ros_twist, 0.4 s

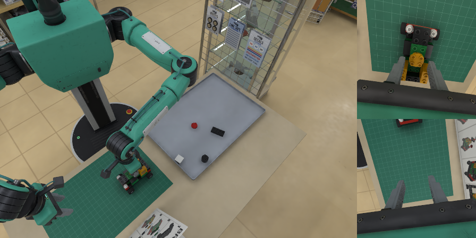R 643 -262 213, -3 26 -97, 99 14 1, 46. L 608 -25 101, 0 0 -100, -99 -14 0, 44. Base. Camera 977 -63 963, -45 32 -84, 56 83 1

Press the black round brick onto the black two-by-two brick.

right_twist: {linear: {x: 0.000, y: 0.000, z: 0.000}, angular: {x: 0.00, y: 0.00, z: 0.00}}
right_gripper: {position: 0.046}
left_twist: {linear: {x: 0.052, y: 0.153, z: 0.137}, angular: {x: 0.01, y: -0.01, z: 0.68}}
left_gripper: {position: 0.044}
cmd_vel: {linear: {x: 0.000, y: 0.000}, angular: {z: 0.000}}
